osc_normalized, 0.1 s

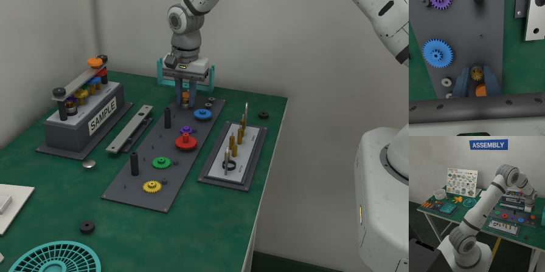R 594 -271 24, -1 0 -100, 100 -3 -1, 22. Base. Camera 307 709 568, 19 -82 -54, -97 -25 3

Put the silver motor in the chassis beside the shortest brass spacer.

[-0.004, 0.003, 0.048, 0.000, 0.000, 0.000, 0.82, 0.000, 0.000, 0.000]
